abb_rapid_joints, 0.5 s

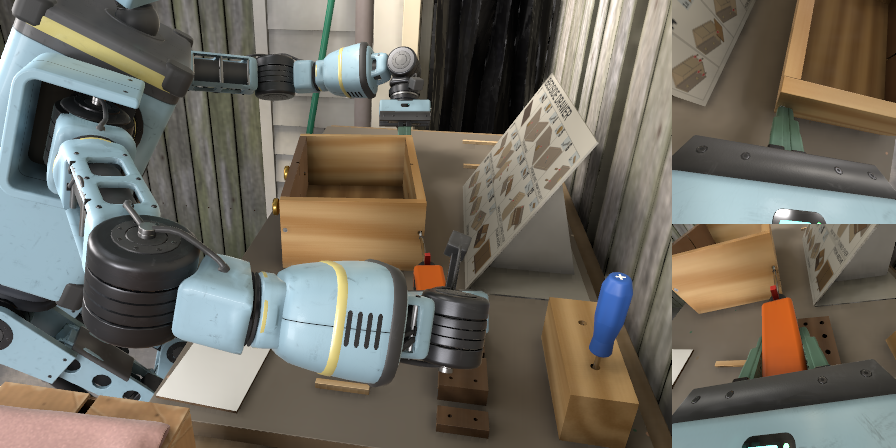R joints 99 79 -82 78 154 -70 81, 511 -432 90, 25 85 -46, 96 -27 4, 42. L joints 108 17 -61 51 100 -90 106, 646 84 103, -15 -58 -80, -97 26 -1, 0. Torso joints 344. Base. Camera 242 -1042 551, 19 87 -46, 98 -22 0
T_ROB_R: MoveAbsJ [99.3,79.1,-82.4,78.1,154.5,-69.7,81.0], vmax, fine, tool0;
T_ROB_R: g_MoveTo 41.8;
T_ROB_L: MoveAbsJ [107.5,17.1,-61.4,50.6,99.9,-89.7,105.8], vmax, fine, tool0;
T_ROB_L: g_MoveTo 0.0;
Set_torso [344.4];
Set_base [0.0,0.0,0.0];

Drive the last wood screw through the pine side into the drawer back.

T_ROB_R: MoveAbsJ [100.8,78.5,-84.4,79.4,155.5,-68.3,80.6], vmax, fine, tool0;
T_ROB_R: g_MoveTo 32.2;
T_ROB_L: MoveAbsJ [107.6,16.7,-62.6,51.0,102.2,-88.6,105.8], vmax, fine, tool0;
